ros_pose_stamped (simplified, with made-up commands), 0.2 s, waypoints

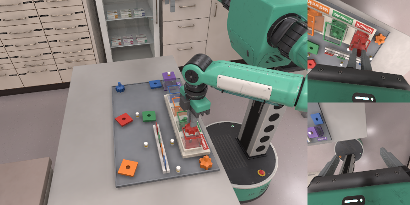R 415 -267 317, 0 0 -100, 0 -100 0, 110. L 495 377 147, 1 0 -100, -19 98 0, 12. Base. Camera 708 896 716, -12 -74 -66, -98 19 -3
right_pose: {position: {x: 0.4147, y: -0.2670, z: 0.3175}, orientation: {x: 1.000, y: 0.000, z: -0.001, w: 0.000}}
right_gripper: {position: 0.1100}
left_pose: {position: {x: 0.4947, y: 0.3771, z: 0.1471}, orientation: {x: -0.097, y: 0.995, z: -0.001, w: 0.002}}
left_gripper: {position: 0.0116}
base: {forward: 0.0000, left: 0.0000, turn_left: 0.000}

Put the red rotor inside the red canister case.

right_pose: {position: {x: 0.4159, y: -0.2679, z: 0.3166}, orientation: {x: 1.000, y: 0.000, z: -0.001, w: 0.000}}
left_pose: {position: {x: 0.4926, y: 0.3790, z: 0.1456}, orientation: {x: -0.099, y: 0.995, z: -0.001, w: 0.000}}
left_gripper: {position: 0.0068}
base: {forward: 0.0000, left: -0.0001, turn_left: 0.000}
